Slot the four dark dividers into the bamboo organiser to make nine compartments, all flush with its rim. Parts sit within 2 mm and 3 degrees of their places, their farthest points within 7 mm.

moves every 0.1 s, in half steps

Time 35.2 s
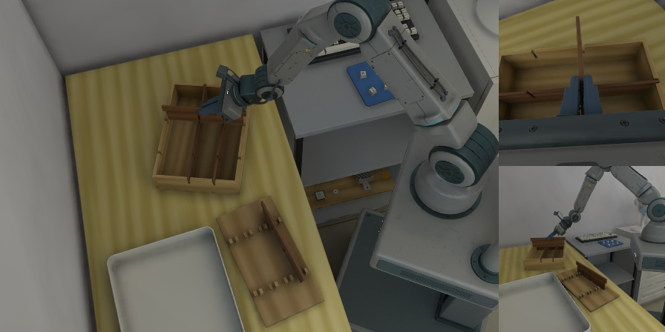C562 R454837472422562509512501599005e543726452

hold
hold
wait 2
R496504499
R491510498500498500500
R493516497
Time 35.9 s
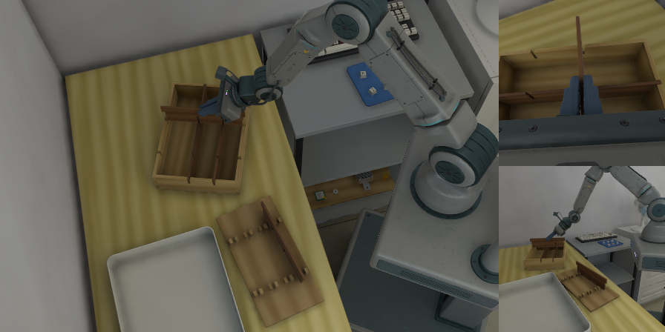C562 R453838472422561509512500599005e542727452

R498518500
R501520504
R501522506
R501526506
R501528504
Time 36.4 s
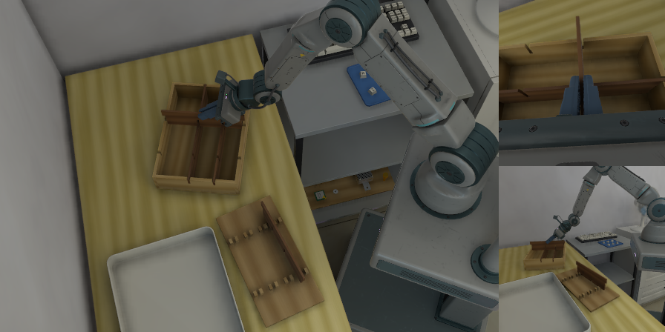C562 R452844473422562508511501599005e540732454

R500526502
R500526502
R500526500
R500528500
R500528500
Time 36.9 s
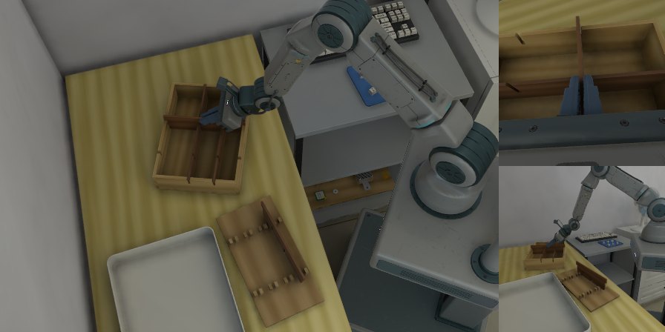C562 R452850474422562509511500599005e536737455

R500528500e490522510
R502524500e491520508
R502520500e493516505
R500512498e495510503
Re496506501
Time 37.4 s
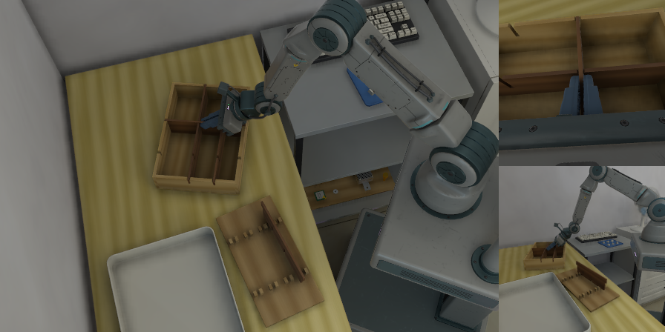C562 R452855474421561509511500599005e534740456

hold
hold
R500508500500500500510
R500504500
hold
hold
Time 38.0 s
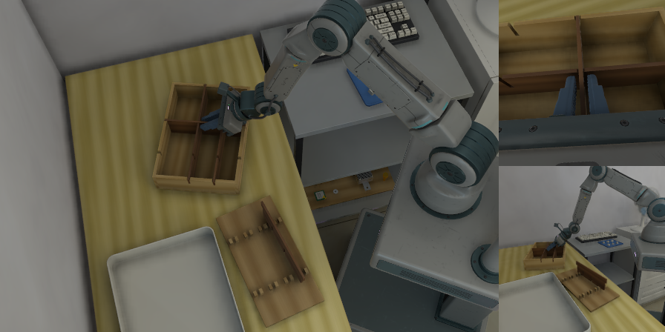C562 R452856474422562509511500599015e535740456

hold
hold
hold
hold
R500482500
R500462498
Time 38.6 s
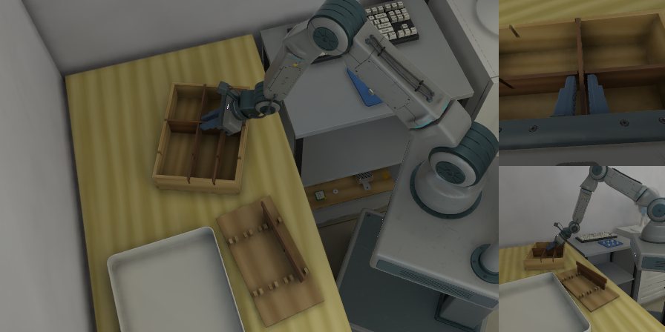C562 R452853474422561509511500599015e535740456

R503442493500496500500
R505434487500490500500
R519450462500474500500
R531478431500456498500e553482538
R540496416500446498500
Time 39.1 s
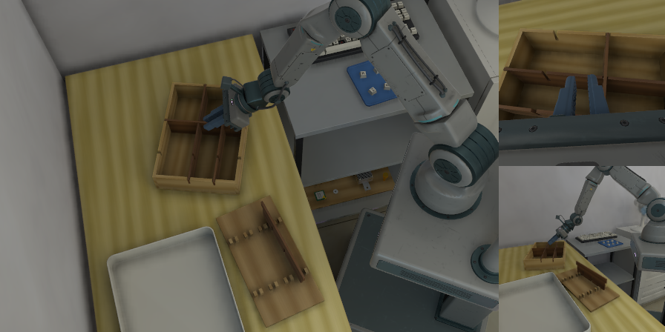C562 R457842463422562491488500599015e545730458

R544500412498442500500
R545502409498442500500
R547502409498440500500
R547502409498440500500
R549502411500440498500
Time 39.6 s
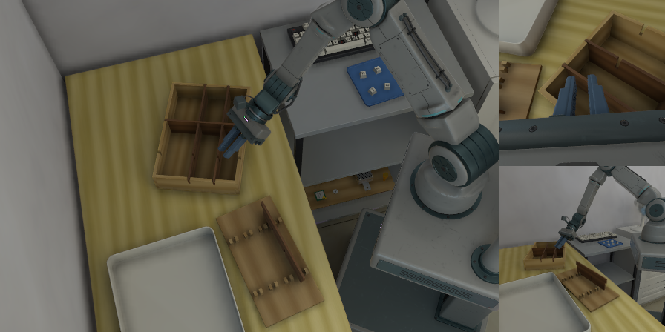C562 R469842440437562452440500580015e551730464

R550502413500442498500
R552502412498442498500
R552502414498440498500
R553502416500440500500
R553500416500442500500
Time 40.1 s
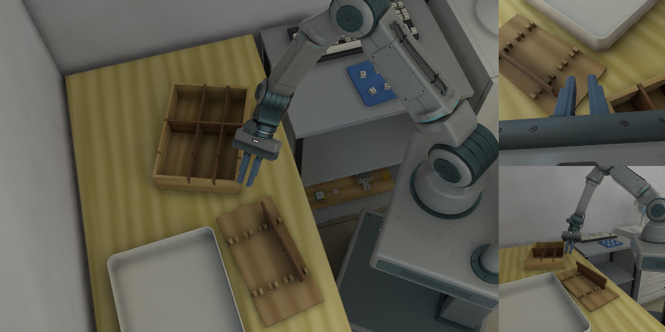C562 R483842417471562427407500537015e545730458

R553500418500442500500
R553500420500442498500
R553502420500442498500
R552502422498442500500
R550500425498442500500
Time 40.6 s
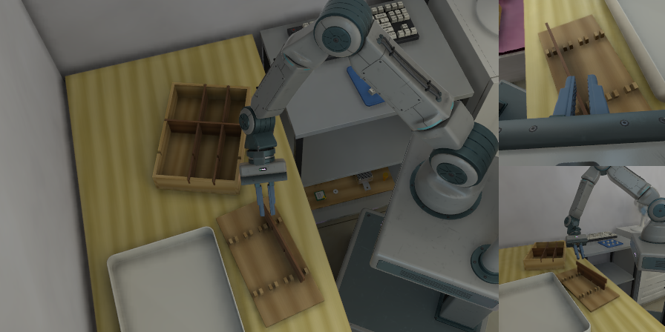C562 R498843396512562422401500485015e536731447

R547502431500448498500
R541506441500454500500
R527516464500470500500
R515524483500486500500
R505518495500494500500
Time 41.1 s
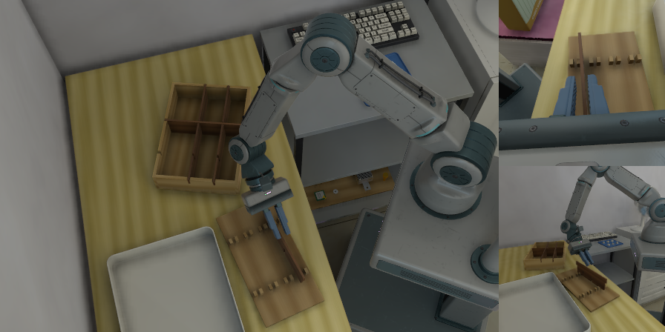C562 R505846385534562429409500457015e529734438

R502506498500498500500
R500500500
hold
hold
hold
R500508500
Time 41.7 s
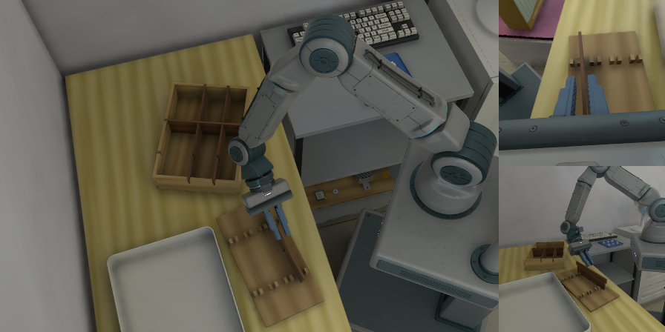C562 R505847385534562429410500457015e528735438

R498518500
R498528498
R500530498
R500526500500502502500
R500522502
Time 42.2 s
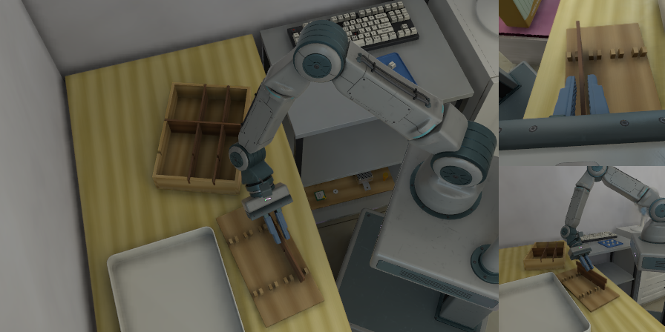C562 R505852385534562429410501457015e525739439

hold
R500504500
hold
R500500500500500500486
hold
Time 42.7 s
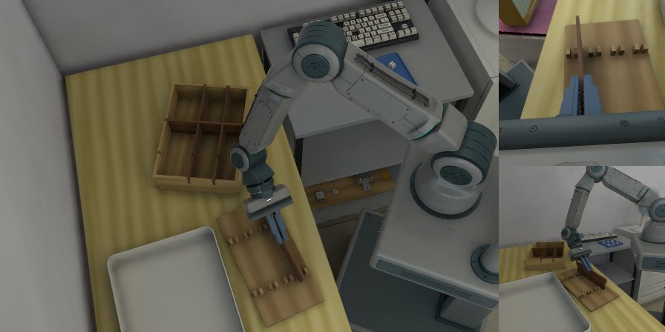C562 R505855385533562429409500457005e525741439

hold
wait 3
R500482500
R500462500
R500436500
R500416500
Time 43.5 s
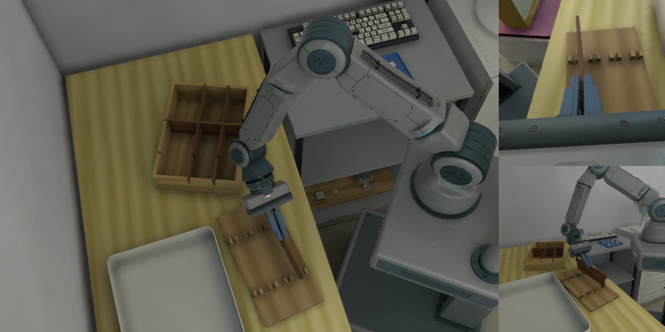C562 R505847385533562429409500458005e528735438

R496406503500504500500
R489410508502510500500
R475436519506528501500
R459464529509546502500
R452480536511554502500
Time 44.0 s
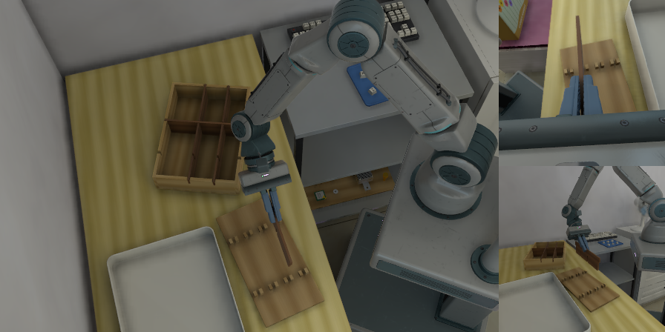C562 R500828389518566427403500476005e541719436

R451484538513556502500
R451484538515556501500
R453482538514554499500
R453484538514554497500
R453484538513556495500
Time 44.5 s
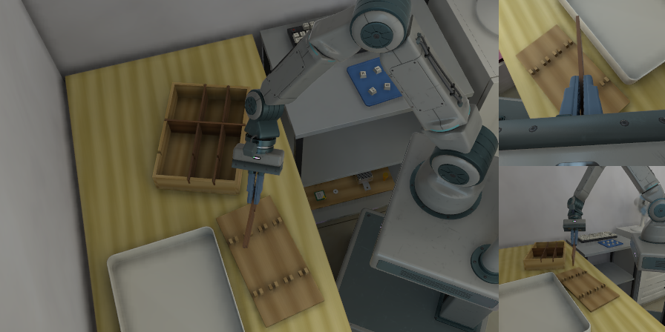C562 R488824398486574434402501522005e551711433

R452484536513556495500
R452484536513556495500
R453484538511554494500
R454484538511554492500
R453484538508556490500
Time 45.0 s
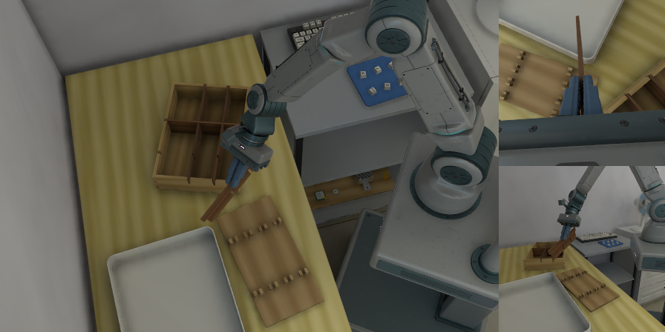C562 R475820408462581456426501567005e555706425

R453486540507556493500
R451494549504556497500
R454502554500554500500
R466508545499540504500
R478510531499524506500
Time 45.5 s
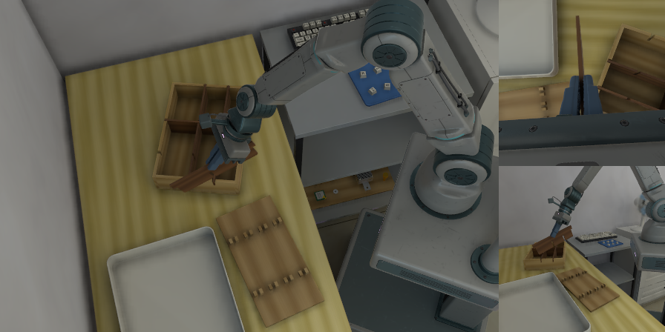C562 R463819420449584481467501594005e552706420

R487510525499514506500
R486510523499512506500
R486510523498514509500
R486508523498514509500e501514557
R489510525497514507500e500514549
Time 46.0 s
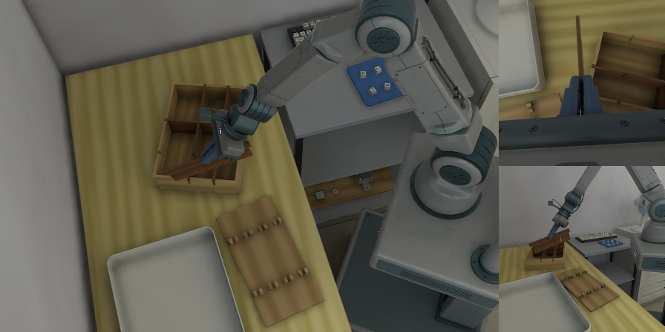C562 R458822427441580489482501598005e552709430

R492518522497512507500e483508495
R489516527500514510500
R482510530501514514500
R482510532501514514500
R487516535501514514500
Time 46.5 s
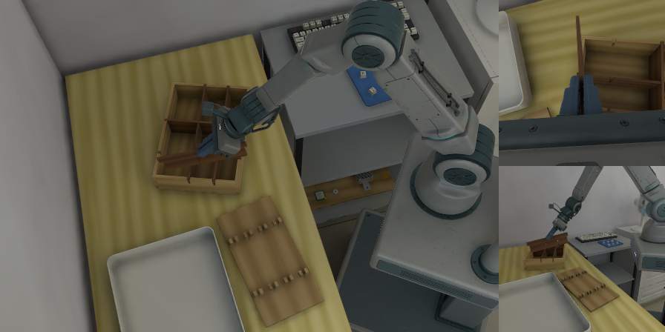C562 R455825433434575495493501600005e545712423

R485518536501516514500
R479530547502520520500
R475540558503524524500
R482542542502518518500
R494534520
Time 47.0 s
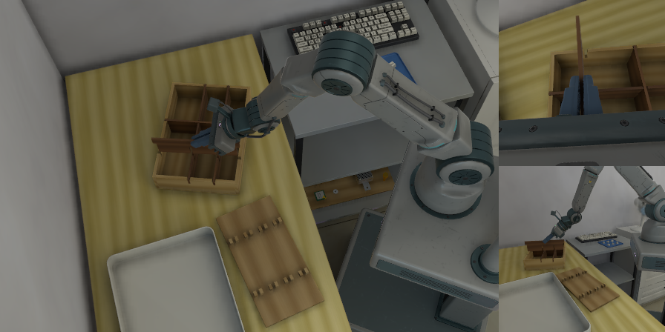C562 R449834446422562508511501599005e532722416

R499518506500502502500
hold
R500500498
hold
hold
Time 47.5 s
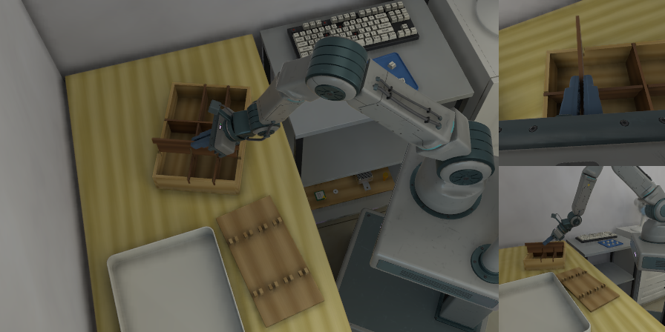C562 R449837447421561509512501599005e530724416

R502506498
R501512496
R501516496
R500516498500500498500
R500518502
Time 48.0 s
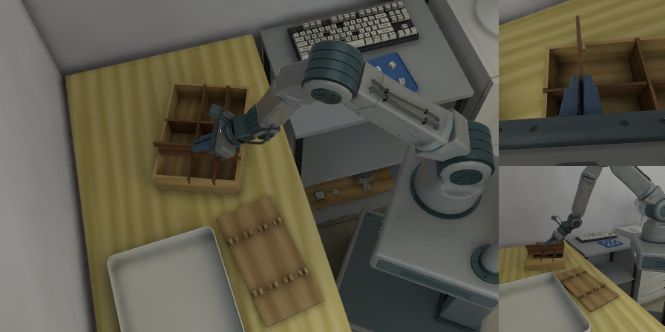C562 R449840446422562509512501599005e528726416

R501518504
R501522506
R502524508
R501526506
R502524502
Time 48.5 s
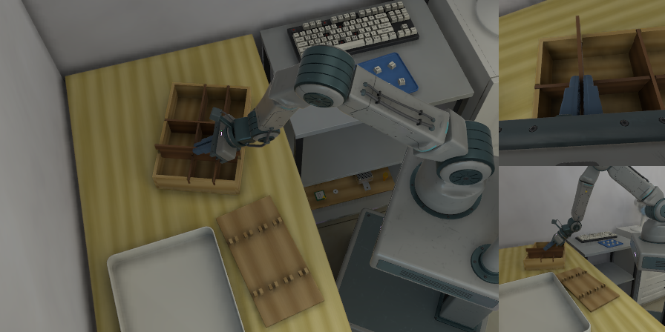C562 R450846447422562509512501599005e525730417

R502524500
R500524500
R500524500
R500524500
R502524500
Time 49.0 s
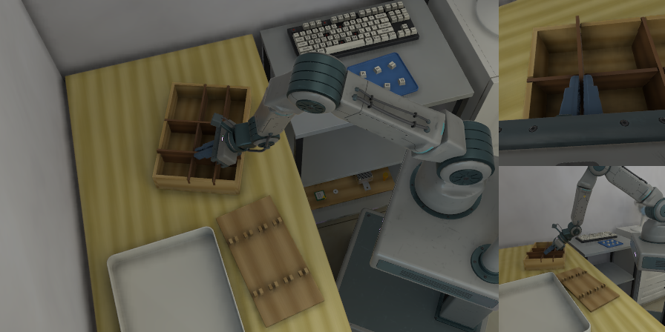C562 R450852447422562509512501599005e522735417

R502526500
R500522500e486520493
R500518500
hold
hold
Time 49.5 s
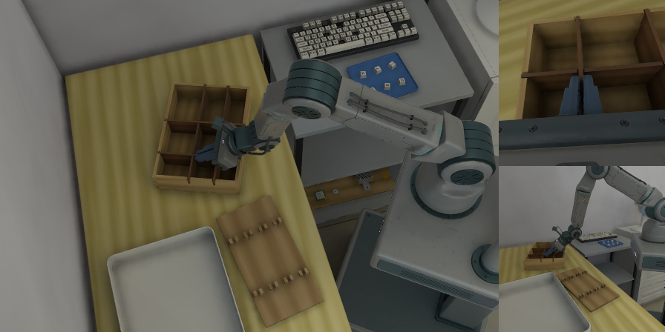C562 R450855447422562509512501599005e519739416

R502508498500500500510
R502506498
R500502498
R498496500
hold
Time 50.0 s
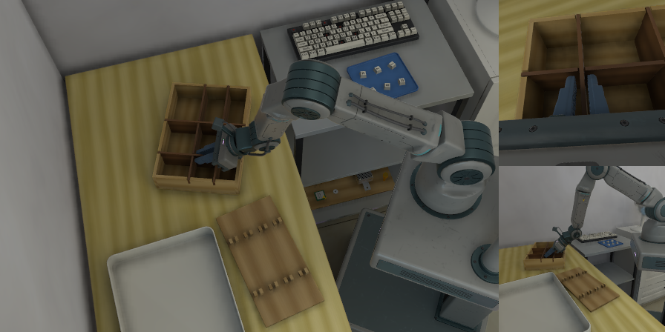C562 R450856447422562509512501599015e519739416

hold
hold
hold
R500482500
R500464500
R504442499
